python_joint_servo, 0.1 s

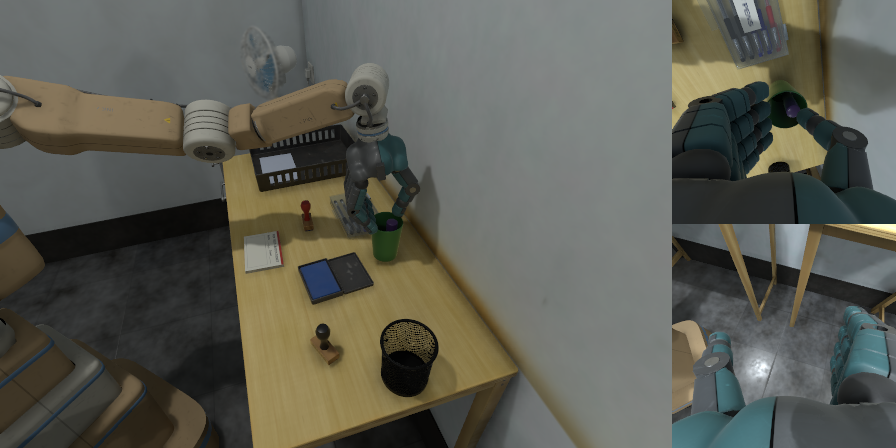R joints 22 40 74 83 -75 20, 613 -325 -17, 38 65 -66, 88 -48 3, 156, tips 0 -96 181, 43 93 184, 14 93 184, -14 93 184, -43 93 184. L joints 55 51 48 -144 102 14, 640 601 134, 12 7 -99, 84 52 14, 38, tips 0 33 180, 43 -31 184, 14 -31 184, -14 -31 184, -43 -31 184. Torso joints 419. Camera 872 -4 614, -39 67 -63, 88 48 -4
right.servo_j([0.389, 0.698, 1.294, 1.448, -1.302, 0.355])
right.gripper.move(0.156)
right.move_thumb(0.000, -0.096, 0.181)
right.move_index(0.043, 0.093, 0.184)
right.move_middle(0.014, 0.093, 0.184)
right.move_ring(-0.014, 0.093, 0.184)
right.move_little(-0.043, 0.093, 0.184)
left.servo_j([0.963, 0.896, 0.835, -2.518, 1.780, 0.244])
left.gripper.move(0.038)
left.move_thumb(0.000, 0.033, 0.180)
left.move_index(0.043, -0.031, 0.184)
left.move_middle(0.014, -0.031, 0.184)
left.move_ring(-0.014, -0.031, 0.184)
left.move_little(-0.043, -0.031, 0.184)
torso.move(0.419)

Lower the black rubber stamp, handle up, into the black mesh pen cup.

left.servo_j([0.934, 0.902, 0.900, -2.517, 1.777, 0.307])
left.gripper.move(0.064)
left.move_thumb(0.000, 0.048, 0.180)
left.move_index(0.043, -0.045, 0.184)
left.move_middle(0.014, -0.045, 0.184)
left.move_ring(-0.014, -0.045, 0.184)
left.move_little(-0.043, -0.045, 0.184)
